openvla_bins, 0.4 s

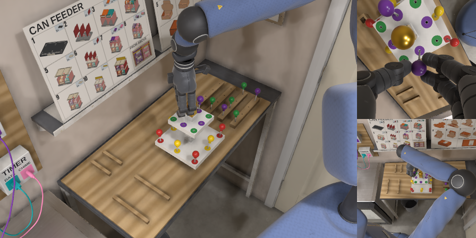R 13 -42 1189, -2 65 76, 28 73 -62, 13, tips 0 -18 176, 15 17 178, -15 17 178. Base. Camera 1091, 1 -70 -71

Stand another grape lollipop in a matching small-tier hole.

130 135 134 133 127 129 0 128 128 128 128 128 128 128 128 128 128 128 128
